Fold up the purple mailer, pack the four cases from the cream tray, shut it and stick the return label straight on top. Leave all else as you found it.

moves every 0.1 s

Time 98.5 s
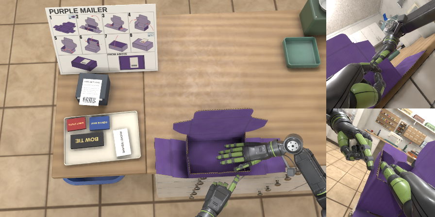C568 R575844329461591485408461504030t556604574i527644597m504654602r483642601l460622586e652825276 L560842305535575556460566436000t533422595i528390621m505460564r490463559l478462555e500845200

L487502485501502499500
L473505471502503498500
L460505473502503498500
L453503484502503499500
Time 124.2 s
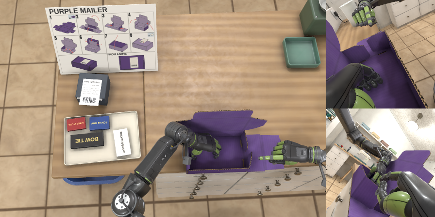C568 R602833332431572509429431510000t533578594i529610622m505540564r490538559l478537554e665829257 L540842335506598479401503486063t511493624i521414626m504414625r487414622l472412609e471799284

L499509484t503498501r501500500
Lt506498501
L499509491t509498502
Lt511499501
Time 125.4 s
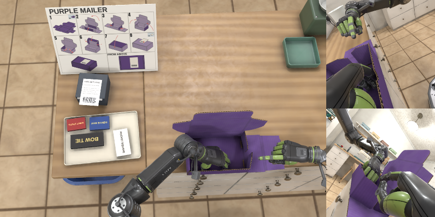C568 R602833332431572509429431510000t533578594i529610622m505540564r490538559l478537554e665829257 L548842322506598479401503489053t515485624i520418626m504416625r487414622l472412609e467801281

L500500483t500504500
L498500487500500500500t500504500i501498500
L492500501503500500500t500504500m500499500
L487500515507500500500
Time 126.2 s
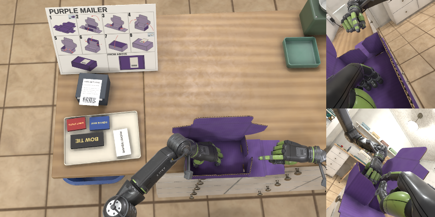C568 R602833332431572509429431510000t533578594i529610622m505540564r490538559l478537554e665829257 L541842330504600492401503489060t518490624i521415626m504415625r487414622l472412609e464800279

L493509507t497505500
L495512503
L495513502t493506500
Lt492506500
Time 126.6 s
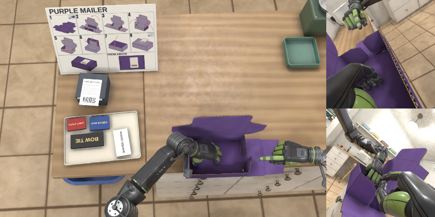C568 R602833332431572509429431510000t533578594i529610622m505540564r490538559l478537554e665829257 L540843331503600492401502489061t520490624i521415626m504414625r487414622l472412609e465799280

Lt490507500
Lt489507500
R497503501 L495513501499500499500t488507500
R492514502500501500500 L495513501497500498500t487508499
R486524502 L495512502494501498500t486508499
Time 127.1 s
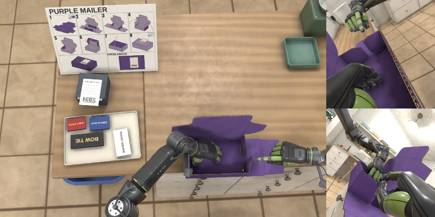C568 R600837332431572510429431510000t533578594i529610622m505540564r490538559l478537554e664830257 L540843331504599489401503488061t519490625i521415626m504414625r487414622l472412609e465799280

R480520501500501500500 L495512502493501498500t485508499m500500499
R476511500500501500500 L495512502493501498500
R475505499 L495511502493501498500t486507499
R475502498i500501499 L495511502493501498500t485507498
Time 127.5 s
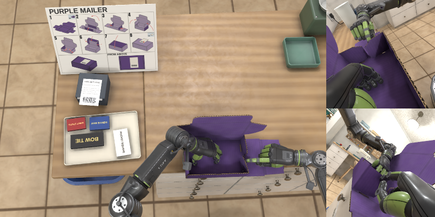C568 R590842332431572511429430511000t533578594i529610622m505540564r490538559l478537554e658833257 L540842331505598479401503488062t517492625i521415626m504414624r487414621l472412609e468799283

R476501494 Lm500500501
R477500491 L495511500t485507498
R479500488
R482500486i499500500 Lt486505498
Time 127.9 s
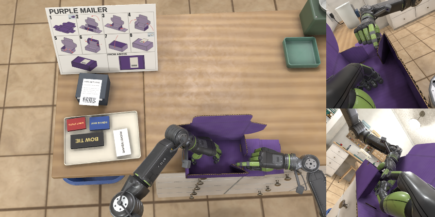C568 R581842328431572511429430511000t533578594i529611621m505540564r490538559l478537554e655836255 L540842331506597477401503488064t515493624i521415626m504414625r488414621l472412609e469799283

R486501485
R491499489i500499500
R500494501 Lt488504498
R508488511
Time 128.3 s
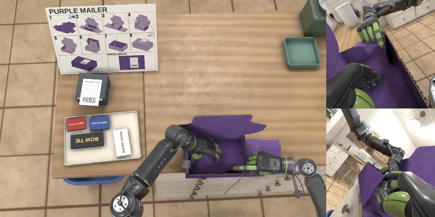C568 R580840326431572511429430511000t533578595i528609621m505540564r490538559l478537554e655837253 L540842331506597477401503488065t512495624i521415626m504414625r488414621l472412609e469799283

R515480513 Lt490502499
R520476508499501499500i501500501 Lt491502499
R526478499499506498500 Lt492501500m500500501r500501501
R529485491499511497500i500500501e530489476
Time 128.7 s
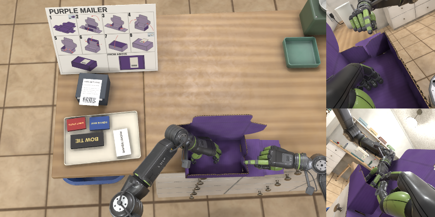C568 R590831327433573514429432516000t533578595i529610622m505540564r490538559l478537554e661833254 L540842332506597477401503489065t512494624i521415626m504414625r488414622l472412609e469799283

R531490484498514496500i500500499e533488465 Lt493500500
R531492481498516495500i500500499e531487458 Lt493500499
R530496480498517495500e527487455 Lt494500499r499501500
R527500480499517496500e521487453
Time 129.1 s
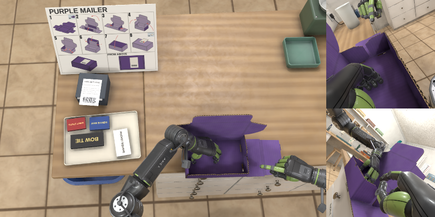C568 R604829319443578528430437535000t533578595i529609621m505540564r490538559l478537554e674827236 L540842332506597478401504489065t513494624i521415626m504414625r488414622l472412609e469799283

R521508480500516499500e508494449 Lt495499499
R515515481501516501500e494502445
R512522481502517503500e482507443 Lt496498500
R511525481503517503500
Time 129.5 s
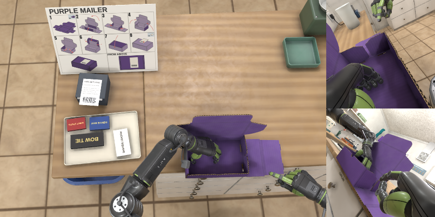C568 R612836310450575543443434549000t533578595i529610621m505540564r490538559l478537554e673827213 L540842332506597478401504489065t513494624i521415626m504414625r488413622l472412609e469799283

R510526480503517503500 Lt496497500
R509523482502515503500 Lt497497500r499502500
R505514490501509501500 Lm499501500
R501505498500503500500
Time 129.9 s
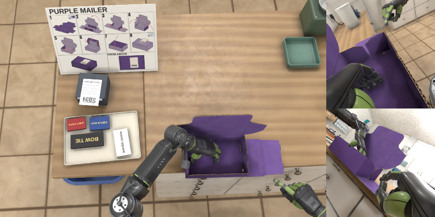C568 R616844304457573553454432556000t533578595i529610621m505540564r490538559l478537554e660828194 L540842331506597478401504489064t513493624i521415626m504413625r487413622l472412609e469799283

Lt498497501
Lt499497501m500502500
Lt499496501r500502500
Lm500502500
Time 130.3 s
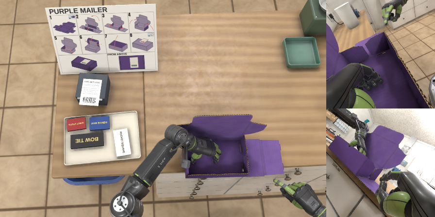C568 R616844304457573553454432557000t533578595i529610621m505540564r490538559l478537554e660828194 L540842332506597478401503489064t513493624i521415626m504414625r487414622l472412609e469799283

R498500502 Lt499496500
R498500503
Lt500495500m499503500
hold
R499500501
hold
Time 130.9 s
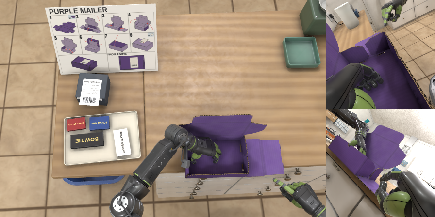C568 R616844305457573553454432557000t533578595i529610621m505540564r490538559l478537554e660829194 L540842332506597478401503489064t514493624i521415626m504414625r487414622l472412609e469799283

R498511498501502500500
R496529493502506502500 L497512499t500495501
R495540495503506502500 L497513498t500494501
R496540504502503501500 Lm499502501
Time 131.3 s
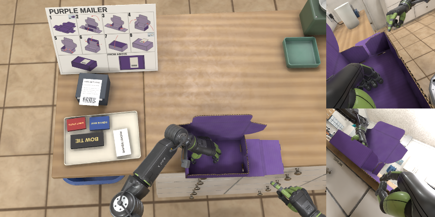C568 R615855303459571557458430558000t533578595i529610621m505540564r490538559l478537554e649832190 L540842332505597478401503489063t514492625i521415626m504415625r487414622l472412609e469799283

R497529516 L498513498
R498514525 L498513498498500499500t501495500
R497500527
R497489523 L498513498
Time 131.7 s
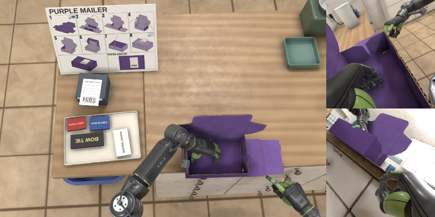C568 R614862312459570558459429557000t533578595i529610621m505540564r490538559l478537554e647838198 L540842332506597478401503490062t515492625i521415626m504415625r487415622l472412609e469799283

R497475517498496499500
R499461512497490497500 Lt501495500
R500455511496485496500i499500500 Lr500499500
R499458514495481495500
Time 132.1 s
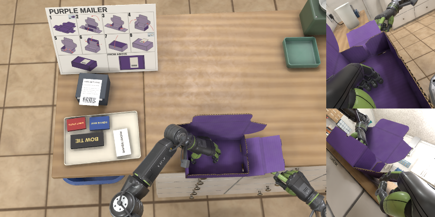C568 R613848317454574550450432554000t533578595i529608621m505540564r490538559l478537554e662834210 L540842332506597478401504490062t515492625i521415626m504415625r487415622l472412609e469799283

R497464517494479493500 Lt501495500m500501501
R495468518494478491500i500501500
R493473518494478490500i500502500 Lr500499500
R492477518494478489500 Lr500498500
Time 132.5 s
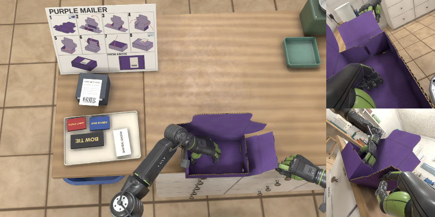C568 R611834324451583527427444539000t533578595i528607622m505540564r490538559l478537554e676825236 L540842332506597478401504489063t515492624i521415626m505415625r487415621l472412609e469799283

R489478517495479489500i501504499
R486478517497479488500i501504499
R482479516498480488500i501504498 Lt500494500
R479480515498481488500i500504498 Lm498500501
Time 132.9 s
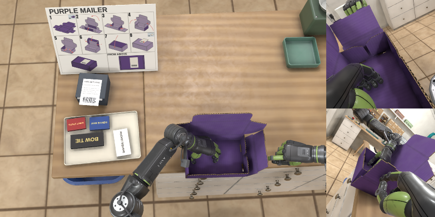C568 R605826330461592507410461516000t533578595i529609622m505540564r490538559l478537554e674817263 L540842332506597478401504489063t516492624i521415626m505415625r487413621l472412609e469799283

R477483513499485489500i500504498
R476486511500489490500 Lt499494500
R481491507500494493500
hold
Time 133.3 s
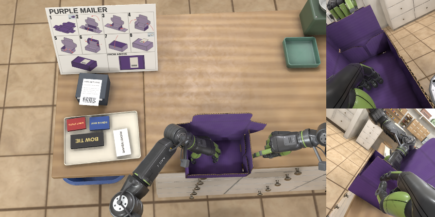C568 R596821335474597499403474500000t533578595i529611621m505540564r490538559l478537554e665812279 L539842332506597477401504490062t516492624i521415626m505415625r487413621l472412609e469799283

R498498501i500501500 Lr500501500
R500499500 Lm498500500
hold
Lt499494500
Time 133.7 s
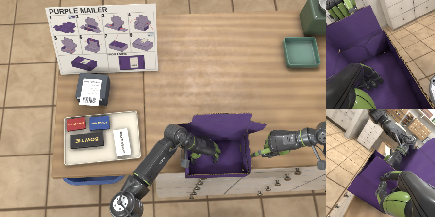C568 R596821335474597500403474500000t533578595i529612621m505540564r490538559l478537554e664811280 L539842332506597477401504490063t515492624i521415626m504415625r488413621l472412609e469799283

R499500500500499500500i499500500
R499500499
R499500499500500500500
Ri500501499 Lr500502501
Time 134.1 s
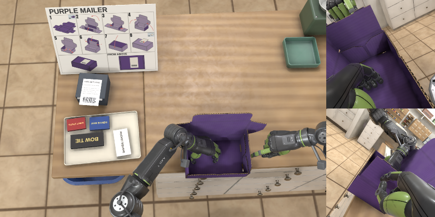C568 R596821335474597499403474500000t533578595i528611621m505540564r490538559l478537554e664812280 L539842332506597477401504490063t515492624i521415626m504414625r488413621l472412609e469799283

Lm499500501
R499499499i501500499
Ri500499500 Lt498494501
Rt499494508i499499501m500499504r500499501
Rt497472524i497497502m500499522r500495511l501498504
Rt491443531i496494504m500526553r498509545l501498527 Lm499499501
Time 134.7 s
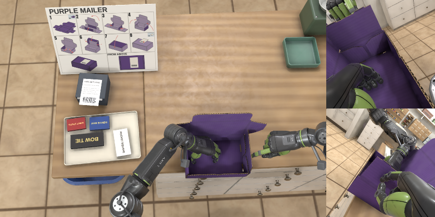C568 R596821335474597500403474500000t532571603i527609622m505538570r490536561l478537555e664812280 L539842332506597478401504489062t515492625i521415626m504415625r488413622l472412609e469799283

Rt485421521i495494503m499559556r495547562l498521550 Lr499502500
Rt486441509r497565550l491558547
Rt489460497i497501500m499539511r496561520l492568522
Rt495483496i497504499m500520500r502532500l497544500
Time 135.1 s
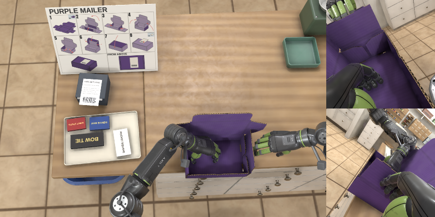C568 R596821335474597500403474500088t517497626i523603625m504595626r486593624l472584610e664812280 L539842332506597478401504489062t515492625i521415626m503415625r487414622l472412609e469799283

Rr501514498l501515495 Lm500499501
Ri498503499l501507496 Lt498494500
Rl500506497
Ri501500500m499503499
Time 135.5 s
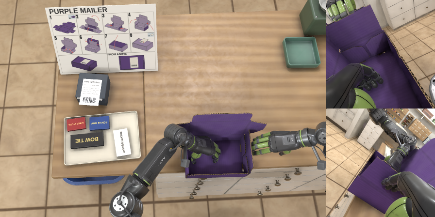C568 R596821335474597500403474500096t515488623i520607624m504605626r487607622l472603603e664812280 L539842332506597478401504489062t516492625i521415626m504415625r487414622l472412609e469799283

hold
R497499499500500503500t500505502i501495502m500496500r500495500l500497502 Lt497495499r500502499
R492497497500500510500t500507502m500499500l500496502 Lm500498501
R488496495500500515500t500511503i500494502m500498501
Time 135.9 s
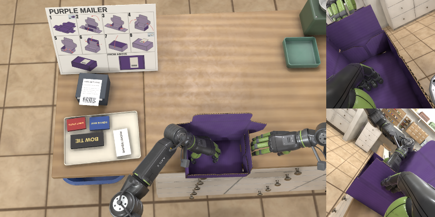C568 R594820334468595500405468500096t515491624i521603625m504603625r488603622l472602604e664813279 L539842332506597478401504489062t516492624i521415626m504414625r487416621l472412609e469799283

R486496494500500516500t500515503i500493502m500499501 Lr500499500
R486498496499500515500t500521502i500490502m500496500r500497500l500498501
R485502498499500515500t501531499i499485502m500494500 Lt496495500r500498501
R485504499500500515500t502532497i499484502m500494500r500497500
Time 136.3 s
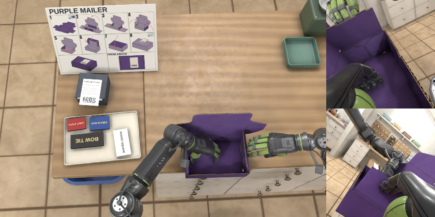C568 R588819333447585500415447500064t515514627i521591628m504596626r488599622l472599605e661820274 L539842332506597478401504489062t516492624i521415626m504414625r487415621l472412609e469799283

R485505499500500514500t502525495i500486500m500495500r500496500l500497502
R485506499499500512500t499483498i501499497m500492499r500487499l500490504 Lm499499501
R486506499500500507500t498471500i501508497m500498499r500491500l500496502
R486506499500500504500r500495500l501496502 Lt496495501
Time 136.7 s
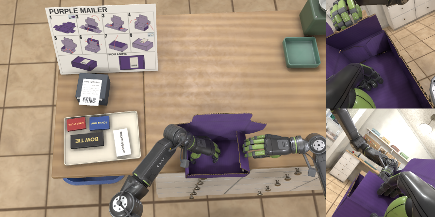C568 R582821333433574500426433500051t515518625i521581626m504586625r488589622l472592608e656827271 L539842332507597478401504489062t515492624i521415626m504414625r487415621l472412609e469799283

R486506499500500503500i500510499r500501500
R487506499t500502500i500500499m500496500r500495500l501493501 Lr500498500
R490505499500500496500i500497499m500495501r500495500l500494501e500497504
R492505500500500492500i500495500 Lt496496500
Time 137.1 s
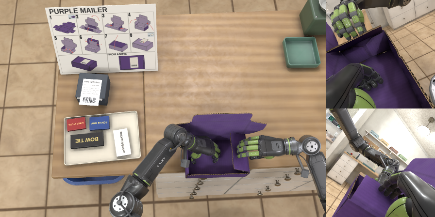C568 R577823333432574500426432500062t515509625i521586625m504585625r488585622l473587609e653828271 L539842332506597478401503489062t515491625i521415626m504414625r487414622l472412609e469799283

R493505500500500491500m500497501
R493505500500500490500t500504500i500494501m500494500r500495500l500495500 Lr500501500
R494503500501500488500i500495500m500495500
R495503500501500486500t500504500i500495500r500495500 L499513497t495496500
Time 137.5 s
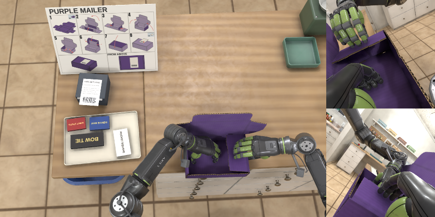C568 R575825333444583500417444500055t515511625i521581626m504581625r488581622l473582609e654825275 L539842332506597477401503489062t515491625i521415626m504414625r487413621l472412609e469799283

R496504500500500485500t500507500m500498500r500496500l500497500
R497505500500500485500i500499500
R497508500500500485500t500507499i500498499m500496499r500496500l500495500
R496511500500500485500t500507499i500497500r500496500 Lt495496499m500499501
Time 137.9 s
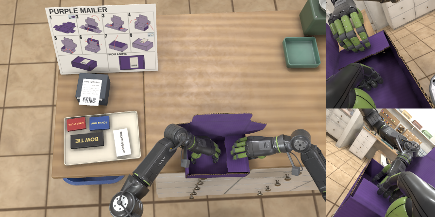C568 R574828333463593500407463500049t515516625i521578625m504580626r488577622l472579609e654819280 L539842332506597477401503489062t515492625i521415626m504414625r487414621l472412609e469799283

R496512500500500485500i500497500m500495499r500496500l500496500
R496512500501500485500t501506500m500496500
R496514499501500485500t501506500i500498500r500497500l500498500
R496516499500499486500t501506500i500497500m500498501l500498500
